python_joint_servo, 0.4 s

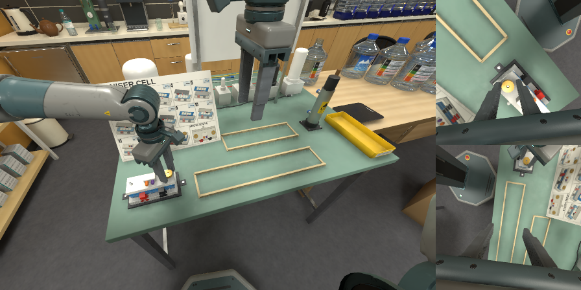R joints 125 34 -93 113 -56 94 -19, 467 -130 1118, 0 0 -100, 99 15 0, 68. L joints 100 33 -100 125 -85 82 -25, 476 113 875, 0 0 -100, -90 43 0, 37. Torso joints 607. Base. Camera 136 -11 1334, 70 -9 -71, -13 -99 0
right.servo_j([2.190, 0.598, -1.623, 1.977, -0.985, 1.643, -0.331])
right.gripper.move(0.068)
left.servo_j([1.747, 0.579, -1.744, 2.173, -1.491, 1.425, -0.444])
left.gripper.move(0.037)
torso.move(0.607)
base.move(0.000, 0.000, 0.000)

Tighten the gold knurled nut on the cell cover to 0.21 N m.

left.servo_j([1.775, 0.570, -1.780, 2.171, -1.481, 1.398, 0.684])
